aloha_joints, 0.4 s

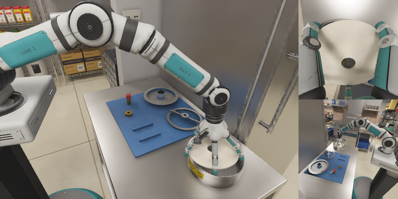R joints 10 62 64 -5 46 -72, 758 -133 897, 11 -8 -99, 41 91 -3, 158, tips 0 -101 140, 97 -31 140, 59 81 140, -59 81 140, -95 -31 140. Torso joints 762. Base. Camera 422 -547 1435, 17 82 -54, 98 -21 0
[0.167, 1.089, 1.126, -0.086, 0.807, -1.259, 1.00, 0.000, -0.101, 0.140, 0.097, -0.031, 0.140, 0.059, 0.081, 0.140, -0.059, 0.081, 0.140, -0.095, -0.031, 0.140, 0.762, 0.000, 0.000, 0.000]

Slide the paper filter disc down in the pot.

[0.188, 1.164, 0.947, -0.025, 0.991, -1.323, 1.00, 0.000, -0.097, 0.142, 0.090, -0.029, 0.143, 0.054, 0.074, 0.144, -0.055, 0.076, 0.143, -0.087, -0.029, 0.144, 0.762, 0.000, 0.000, 0.000]
